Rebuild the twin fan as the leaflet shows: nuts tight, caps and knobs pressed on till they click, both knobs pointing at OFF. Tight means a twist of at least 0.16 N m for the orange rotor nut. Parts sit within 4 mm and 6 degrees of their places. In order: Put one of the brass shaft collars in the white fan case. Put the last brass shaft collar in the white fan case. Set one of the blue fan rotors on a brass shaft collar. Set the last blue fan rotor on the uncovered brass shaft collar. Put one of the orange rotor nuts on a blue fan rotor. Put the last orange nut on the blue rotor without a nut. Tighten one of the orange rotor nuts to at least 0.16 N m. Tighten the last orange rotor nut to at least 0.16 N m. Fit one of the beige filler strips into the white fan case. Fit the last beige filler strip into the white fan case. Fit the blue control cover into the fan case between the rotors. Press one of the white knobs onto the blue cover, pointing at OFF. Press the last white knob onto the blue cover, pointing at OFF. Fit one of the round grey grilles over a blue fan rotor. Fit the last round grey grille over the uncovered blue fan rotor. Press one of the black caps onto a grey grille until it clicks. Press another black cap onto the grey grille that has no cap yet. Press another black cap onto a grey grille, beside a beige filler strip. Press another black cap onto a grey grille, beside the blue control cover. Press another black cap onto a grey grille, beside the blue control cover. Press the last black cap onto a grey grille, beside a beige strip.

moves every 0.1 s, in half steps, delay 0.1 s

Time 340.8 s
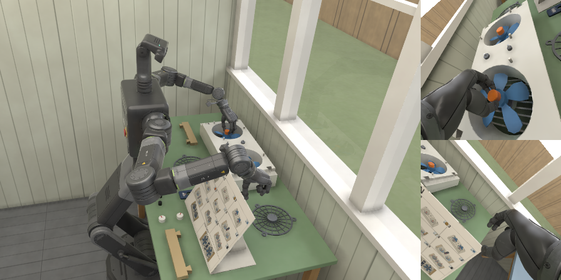C532 R546708504500600500586500551047t515516624i524577626m506577625r490540566l478539559e454684482 L541770712500600501434499575023t516473624i524433625m506435625r490457556l478458551e453706746

L500500504500614500500t501482495i498512497m500509497
L500500504500616500500
L500500504501620502500i498513496e609494424
L497500503501620502500t500483495
L498500505503616501500
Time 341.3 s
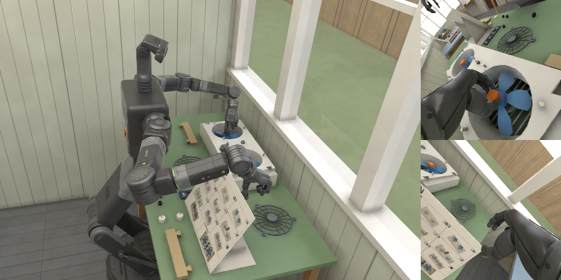C532 R546708504500600500586500551047t515516624i524577626m506577625r490540566l478539559e454684482 L541770712501600499522501597023t515472624i523433625m506435625r490457556l478458551e476708733

L498498505503576501500t501484495i499512497m500508497
L500498504503534501500t502486496i499510497
Lt502484496i499511497
hold
Lt502485496
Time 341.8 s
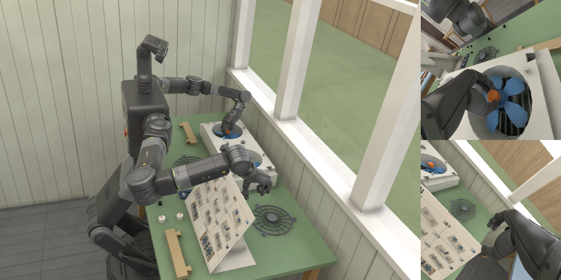C532 R546708504500600500586500551047t515516624i524577626m506577625r490540566l478539559e454684482 L541770712500600499570501571023t514472624i524434625m505435625r490457556l478458551e488707722

Lt501491498i499506499m500505499
Lt500499500i500501500m500501500
Lt500501500i500499500m500499500
Lt500501500i500499500m500499500
L500500504500480500500t500502500i500498500m500498500
L500500504502438499500t500503500i500498500m500498500e459502543
L497502503502402499500t501504500i499496500m500494500r500501502l500501501
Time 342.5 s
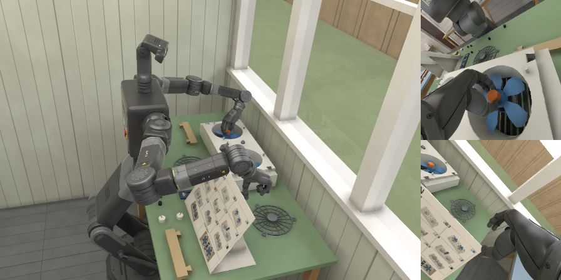C532 R546708504500600500586500551047t515516624i524577626m506577625r490540566l478539559e454684482 L541770712500600500568500573027t514474624i524431626m505432626r490457556l478458551e487707723

L497500503500384500500m501495500r500502506l500502505
L498498501497382499500t501502500r500501504l500501504e392504578
L500496500499380498500r500502506l501501506
L499496498499384498500
L499496498497392497500l501501504
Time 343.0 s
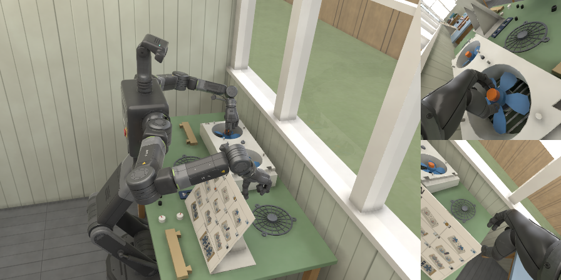C532 R546708504500600500586500551047t515516624i524577626m506577625r490540566l478539559e454684482 L541771713499600501483498599036t515478624i523427626m506427626r490459561l478460556e466708740

L500498500497398497500r500500502e424478536
L500500500499408498500r500500502l500500501
L499498498499420498500
L499498498499426498500
L499498498499428498500
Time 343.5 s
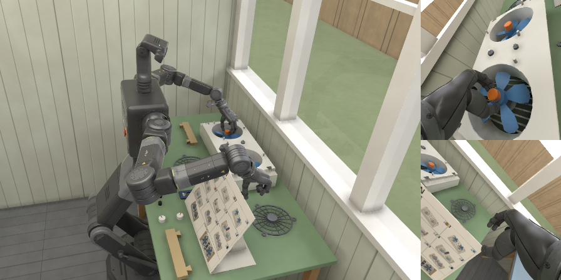C532 R546708504500600500586500551047t515516624i524577626m506577625r490540566l478539559e454684482 L541771712499600501416499554036t515478624i523427626m506427626r490460566l479461560e450703748

L500498500499428498500
L501498502499426498500
L501500502500418500500
L503500501500406500500
L503500501500396500500
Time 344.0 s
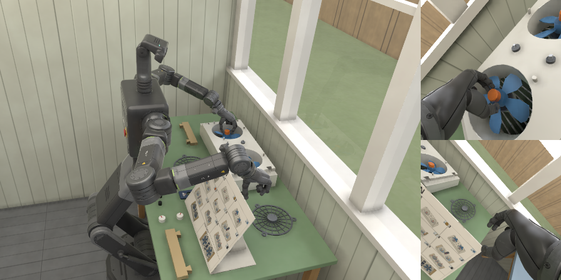C532 R546708504500600500586500551047t515516624i524577626m506577625r490540566l478539559e454684482 L540770712499600500400499493036t515479624i523427626m506427626r490460566l479461560e449705748

L503500501500388500500
L503500501500382500500
L501500502503382501500e585538443
L500500500503402501500
L500500500501446502500
